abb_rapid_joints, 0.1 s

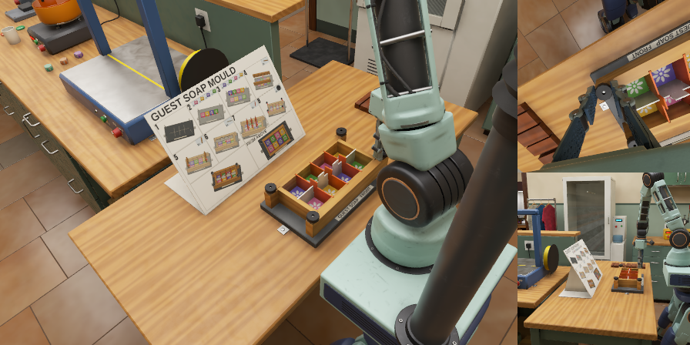R joints 11 24 -46 133 31 35 111, 240 -269 91, 0 1 -100, 22 97 1, 28. Torso joints 410. Base. Camera -111 434 774, 56 -44 -70, -69 -72 -10
MoveAbsJ [11.4,23.6,-45.9,133.0,31.2,34.5,111.5], vmax, fine, tool0;
g_MoveTo 27.8;
Set_torso [410.1];
Set_base [0.0,0.0,0.0];

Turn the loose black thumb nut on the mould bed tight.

MoveAbsJ [9.0,25.0,-49.1,132.5,32.9,36.1,120.8], vmax, fine, tool0;
g_MoveTo 0.1;
Set_base [-0.2,-0.1,0.0];
